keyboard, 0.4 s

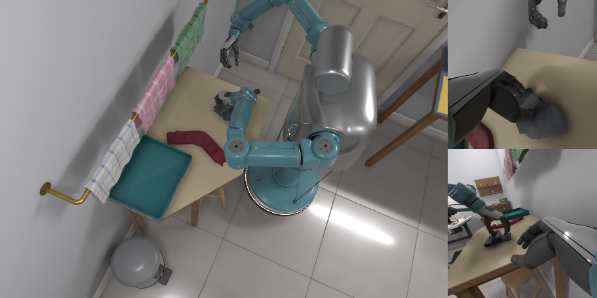R 172 1334 1032, 32 55 -77, -87 -16 -47, 26, tips 15 26 124, 21 67 125, 4 67 125. L 141 1373 819, 3 100 -3, 77 -4 -63, 41, tips 15 -19 125, 21 -74 125, 4 -74 125. Base. Camera 2213, 9 91 40, 100 -10 0

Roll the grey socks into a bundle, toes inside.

L> d1 r4 i4 j4 x1
